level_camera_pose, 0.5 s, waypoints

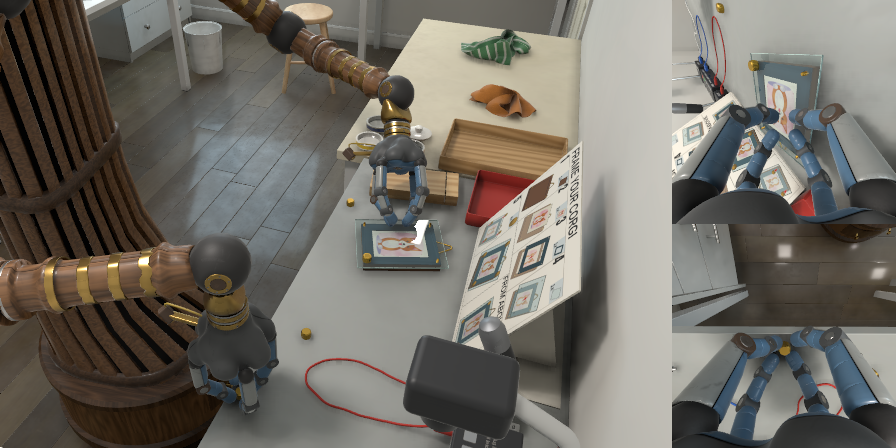R -143 803 552, 0 100 0, 90 0 44, 15, tips 0 -17 180, 26 0 179, 0 17 180, -24 0 179. L 152 771 970, 2 67 -74, -71 54 46, 27, tips 0 23 178, 23 0 179, 0 -24 178, -24 0 179. Base. Camera 822, 1 63 77, 100 -2 0
R464701388500600500590500544015t500500500i500500500m500500500r500500500 L538693493502567426429554546027t500500500i500500500m500500500r500500500 B500500500

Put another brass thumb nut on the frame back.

R471690394500600500580500560000t500508495i489500495m500488493r513500495 L538695492502567426429553546035t500507504r479511506
